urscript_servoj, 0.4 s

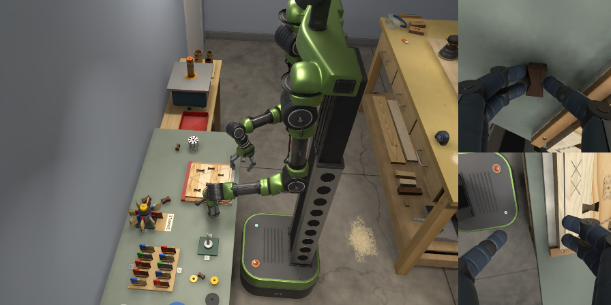R joints -31 -18 106 23 -111 33, 269 -55 94, 15 13 -98, 99 -2 15, 62, tips 0 -41 146, 12 38 146, -12 38 146. L joints 3 -12 89 37 -64 104, 398 182 26, -2 4 -100, 49 -87 -5, 19, tips 0 19 145, 12 -18 146, -12 -17 146. Torso joints 817. Base. Camera 252 1235 1575, 4 -68 -73, -100 -7 1
servoj([-0.5462, -0.3114, 1.8552, 0.4013, -1.9421, 0.5826]) # right
rq_move(130) # right
set_thumb([0.000, -0.041, 0.146]) # right
set_index([0.012, 0.038, 0.146]) # right
set_middle([-0.012, 0.038, 0.146]) # right
servoj([0.0453, -0.2049, 1.5550, 0.6481, -1.1093, 1.8149]) # left
rq_move(216) # left
set_thumb([0.000, 0.019, 0.145]) # left
set_index([0.012, -0.018, 0.146]) # left
set_middle([-0.012, -0.017, 0.146]) # left
set_torso([0.817])
set_base([0.000, 0.000, 0.0000])

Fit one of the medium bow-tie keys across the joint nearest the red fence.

rq_move(129) # right
set_thumb([0.000, -0.040, 0.145]) # right
set_middle([-0.012, 0.039, 0.146]) # right
servoj([0.0453, -0.2044, 1.5495, 0.6500, -1.1042, 1.8113]) # left
rq_move(255) # left
set_thumb([0.000, 0.013, 0.145]) # left
set_index([0.012, -0.012, 0.147]) # left
set_middle([-0.012, -0.012, 0.147]) # left
set_base([0.000, 0.000, 0.0001])
